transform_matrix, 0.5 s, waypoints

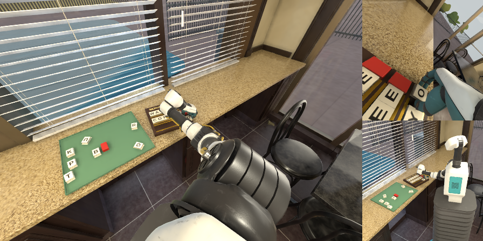R 358 -636 34, 0 1 -100, -54 -84 -1, 36, tips 15 21 124, 24 72 125, 6 72 126, -10 43 56, -22 42 51. Base. Head -56 46. Camera 37 -73 676, 39 -57 -72, -83 -56 0
matrix: 0.842 -0.540 -0.004 0.358 -0.540 -0.842 0.011 -0.636 -0.009 -0.007 -1.000 0.034; gripper: 0.036; thumb: 0.015 0.021 0.124; index: 0.024 0.072 0.125; middle: 0.006 0.072 0.126; ring: -0.010 0.043 0.056; little: -0.022 0.042 0.051
base: 0.000 0.000 0.000
head: -0.978 0.800

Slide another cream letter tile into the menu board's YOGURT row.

matrix: 0.842 -0.540 -0.004 0.359 -0.540 -0.842 0.011 -0.636 -0.009 -0.007 -1.000 0.035; gripper: 0.043; thumb: 0.015 0.018 0.124; index: 0.024 0.075 0.125; middle: 0.006 0.076 0.126; ring: -0.010 0.040 0.062; little: -0.021 0.040 0.058
head: -0.975 0.800
